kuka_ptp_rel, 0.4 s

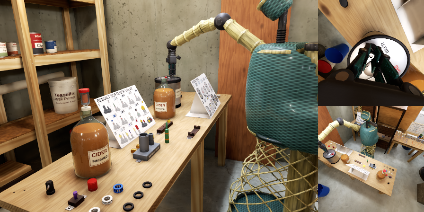R joints 131 0 -2 63 1 -67 123, 947 -239 275, 0 0 -100, -82 58 0, 13. Torso joints 562. Base. Camera -308 1374 564, 64 -72 -27, -76 -65 -4

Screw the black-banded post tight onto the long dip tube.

PTP_REL {A1 -0.82, A2 -5.46, A3 -9.62, A4 -0.22, A5 11.64, A6 -0.97, A7 37.47}
GRIP(24.4)
